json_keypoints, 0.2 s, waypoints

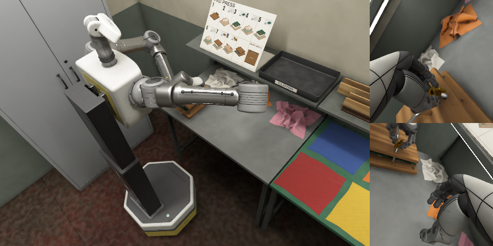R 540 -335 978, 0 0 -100, 59 81 0, 54, tips 13 15 134, 25 86 136, 6 86 135, -11 87 131. L 505 -32 929, 8 24 -97, -98 18 -4, 16, tips 16 -35 134, 26 -66 135, 7 -67 136, -11 -46 60. Base. Camera -288 -924 2050, 38 53 -76, 70 -70 -14
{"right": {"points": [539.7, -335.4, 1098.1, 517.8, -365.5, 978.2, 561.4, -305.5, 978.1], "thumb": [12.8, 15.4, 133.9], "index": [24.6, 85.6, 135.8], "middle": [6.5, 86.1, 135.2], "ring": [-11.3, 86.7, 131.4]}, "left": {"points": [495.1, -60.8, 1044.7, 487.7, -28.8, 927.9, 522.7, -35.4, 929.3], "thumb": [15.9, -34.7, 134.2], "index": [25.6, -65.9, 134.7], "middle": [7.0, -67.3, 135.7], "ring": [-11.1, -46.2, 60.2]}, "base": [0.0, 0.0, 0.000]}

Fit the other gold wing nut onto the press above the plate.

{"right": {"points": [540.3, -335.0, 1098.1, 518.3, -365.3, 978.2, 562.0, -305.1, 978.1], "thumb": [12.6, 15.7, 134.0], "middle": [6.4, 85.5, 135.4], "ring": [-11.3, 86.5, 131.2]}, "left": {"points": [494.6, -60.6, 1041.8, 494.5, -30.0, 925.3, 514.8, -33.8, 926.1], "thumb": [14.0, -45.8, 131.1], "index": [24.6, -62.6, 133.8], "middle": [6.7, -60.4, 132.8], "ring": [-11.1, -45.4, 60.8]}, "base": [-0.1, 0.0, 0.000]}
